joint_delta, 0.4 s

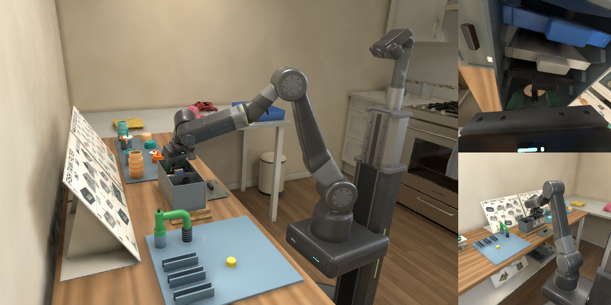R joints 23 35 74 -23 57 64, 552 -358 89, 9 -39 -92, 97 22 0, 41. Torso joints 341. Base. Camera 908 745 573, -45 -83 -34, -88 47 3

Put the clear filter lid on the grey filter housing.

R500499501501500499514 B500500500
